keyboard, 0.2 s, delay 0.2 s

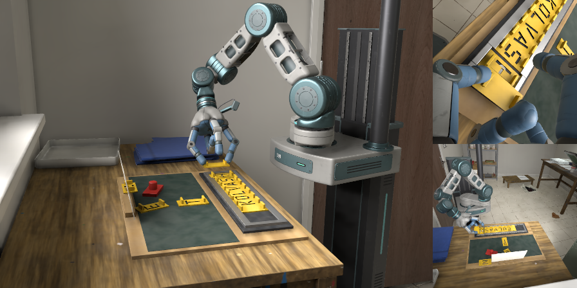R -2 366 1320, 15 77 -61, -97 0 -24, 53, tips 0 -38 157, 62 0 158, 0 35 158, 24 0 98. Camera 425, 0 24 97, 100 -1 0

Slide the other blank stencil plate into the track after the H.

> d2 f6 s6 x15
